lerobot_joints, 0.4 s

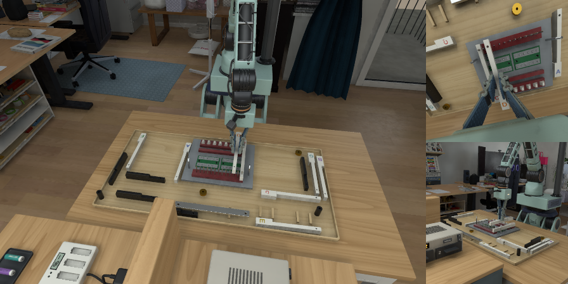R joints -5 26 1 120 -1 34 8, 435 44 100, -1 -1 -100, -1 -100 1, 11. Torso joints 320. Base. Camera 1150 57 779, -73 -10 -68, -14 99 0
{"j1.pos": -5.4, "j2.pos": 26.0, "j3.pos": 1.1, "j4.pos": 120.4, "j5.pos": -1.3, "j6.pos": 34.2, "j7.pos": 8.1, "grip.pos": 8, "t1.pos": 319.8, "forward.pos": 0.0, "left.pos": 0.0, "turn_left.pos": 0.0}

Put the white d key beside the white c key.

{"j1.pos": -5.5, "j2.pos": 27.0, "j3.pos": 1.1, "j4.pos": 120.5, "j5.pos": -1.3, "j6.pos": 33.1, "j7.pos": 8.2, "grip.pos": 0, "t1.pos": 319.8, "forward.pos": 0.0, "left.pos": 0.0, "turn_left.pos": 0.0}
